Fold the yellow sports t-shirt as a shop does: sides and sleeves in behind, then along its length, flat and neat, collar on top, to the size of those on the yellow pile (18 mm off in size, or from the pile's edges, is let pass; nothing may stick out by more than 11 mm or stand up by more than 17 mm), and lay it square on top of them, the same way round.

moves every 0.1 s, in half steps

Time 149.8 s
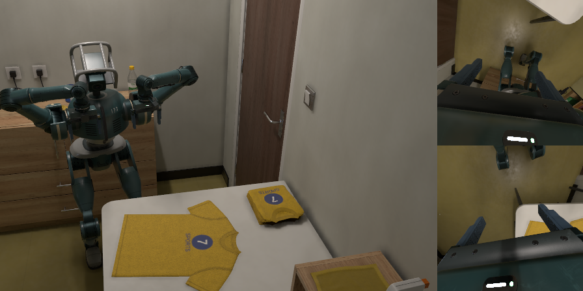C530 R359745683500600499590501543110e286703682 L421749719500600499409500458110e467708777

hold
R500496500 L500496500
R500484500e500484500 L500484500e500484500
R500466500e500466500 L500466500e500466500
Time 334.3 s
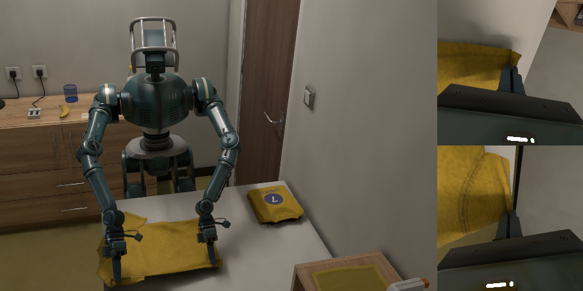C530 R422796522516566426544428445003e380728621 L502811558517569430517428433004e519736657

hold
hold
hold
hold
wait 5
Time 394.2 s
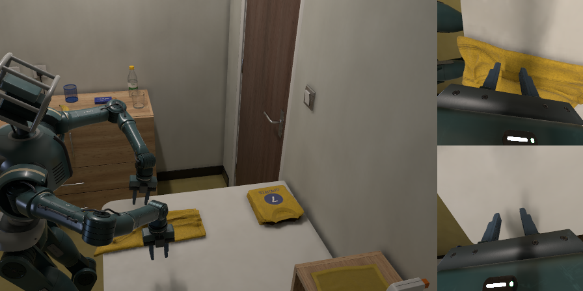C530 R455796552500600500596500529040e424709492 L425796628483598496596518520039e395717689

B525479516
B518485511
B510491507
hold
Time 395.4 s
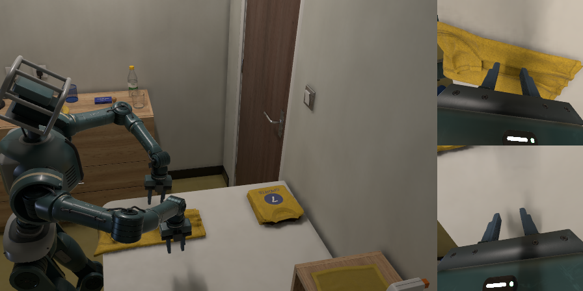C530 R467796561499600503595500531040e441711498 L440796630487599493596515523042e400718686

R515502576507504502500 L559502523495500488500
R518502574508504501500 L558502522495500488500
R520504570508506501500 L555504522495500488500
R521502566508506501500 L552504521495500488500
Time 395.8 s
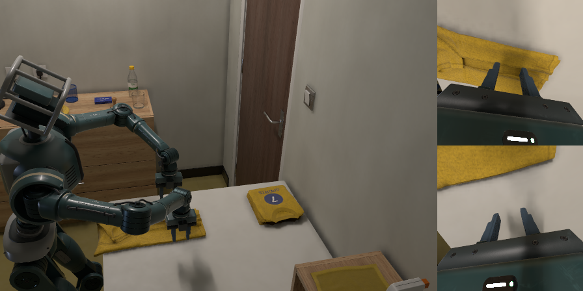C530 R471797577498600508596500528043e444715510 L453796635495599490597508524042e400719686

R520504561508504504500 L550504518495498488500
R523504559507504502500 L547504515495498488500
R524508553507502502500 L544508515496500493500
R524510550506500500500 L541510515496500495500
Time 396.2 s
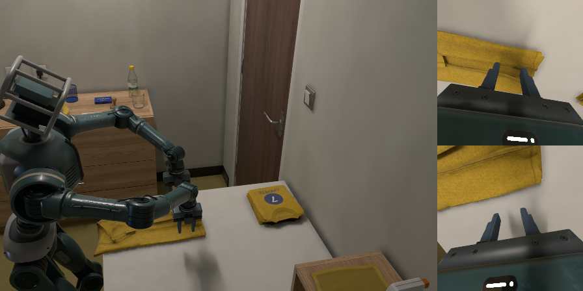C530 R476797590496599513597501524043e445718521 L463797639503599486597501524042e401721684

R524516547506500500500 L540514511496500498500
R526520546506500500500 L537520510496500498500
R526524543506500500500 L533524509496500498500
R526528541504500499500 L533526509496500498500
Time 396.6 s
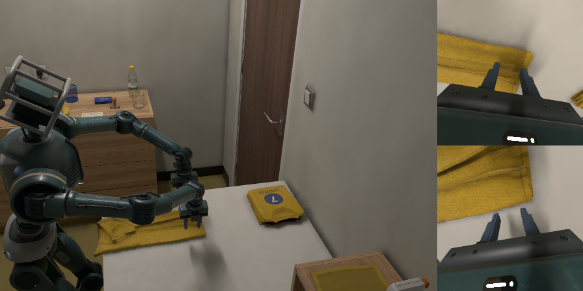C530 R482802601495598517597501524043e444724533 L473802642504598483597500524042e404725679

R529530538504500499500 L531530505496500498500
R527528532506500500500 L527530504496500498500
R517518520 L517518501
hold
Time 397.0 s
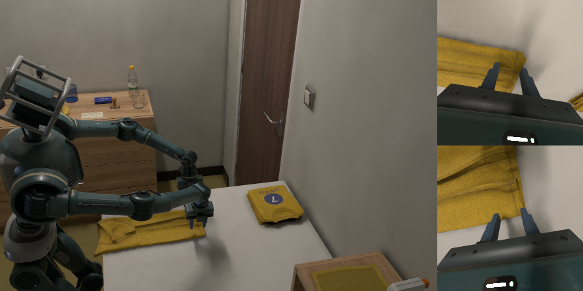C530 R486807608494598520597501524043e441730544 L478807643505598480597500524042e407730673

hold
hold
R502512499 L501510502
R503522497 L504522502
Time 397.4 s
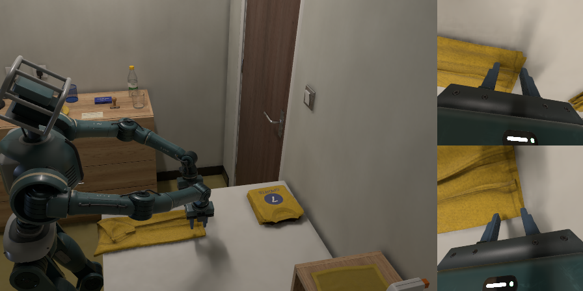C530 R487808608495598520597500524043e441731545 L478808642505598480597500524042e407730673

R502526499500502500500 L503526500
R504524499500502500497 L503524500
R503526500 L503524500499500498500
R503524500502500499500 L503524500
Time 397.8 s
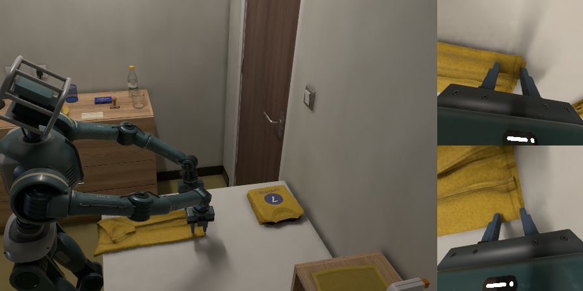C530 R488814608495598520597500524040e439735548 L479813642505598480597500524042e407734670

R502514499
L502506499
R500500500
L500500500
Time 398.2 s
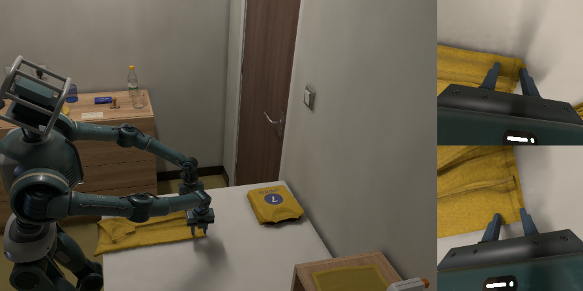C530 R488815608495598521597500524040e439736548 L479815643506598479597500524042e407735668

hold
hold
hold
R500504500 L500504500
R500508500 L500508500
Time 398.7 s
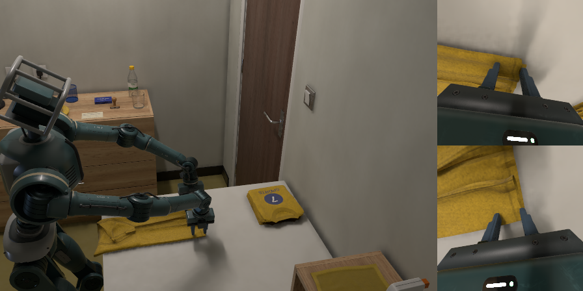C530 R488815608495598521597500524040e439736548 L479815643506598479597499524042e407735669

R500510500 L500510500
R501510502 L500510500500500500497
R500510500 L500510500500500500508
R498510501 L500510500
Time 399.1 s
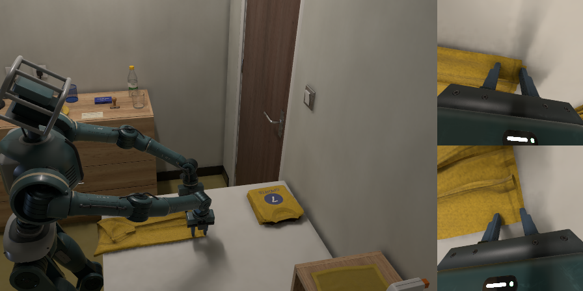C530 R488817608495598521597500524039e438737550 L479817643506598479597499524040e408736667

R500508500 L500508500
hold
hold
hold
hold
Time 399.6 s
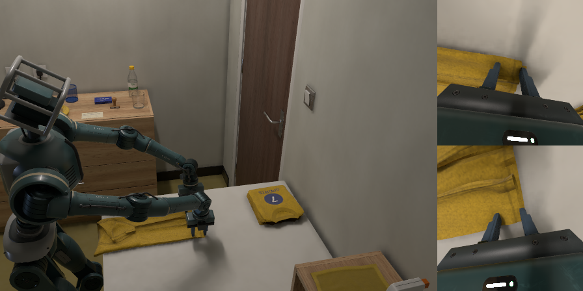C530 R488818608495598521597499524039e437737551 L479818643506598479597500524041e408737667

R500510500 L500508500
R500512500 L500510500
hold
hold
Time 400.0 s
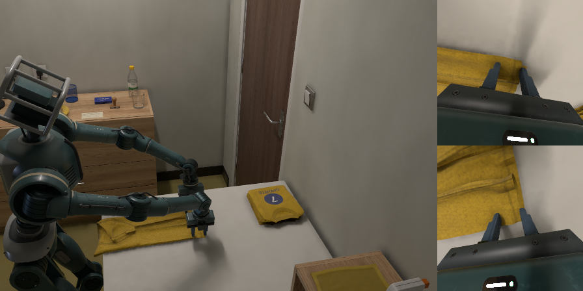C530 R488818608495598521597499523039e437738551 L479818643506598479597500524041e408737667

R500512500498500501493 L500510500500500500492
hold
R500510500500500500500
hold
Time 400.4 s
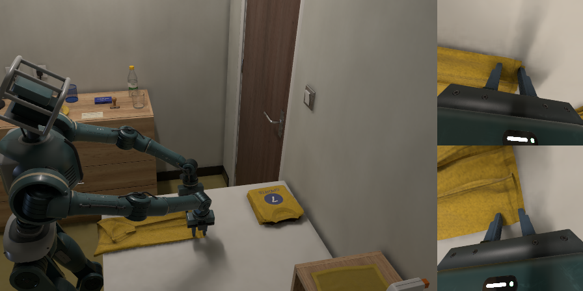C530 R488818608495598521597500523033e437738552 L479818642505598479597500524034e408737667

R498510501500500500492 L501510502500500500492
hold
R500510500
hold
R500510500500500500492 L503510500502500499492
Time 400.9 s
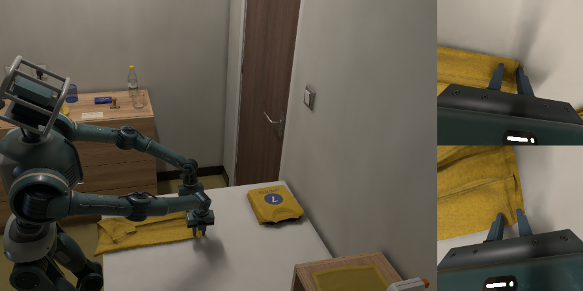C530 R488818608495598521597500523026e437738552 L479818642505598479597500524027e408737667

hold
R500510500500500500492 L503510500500500500492
hold
L501510502
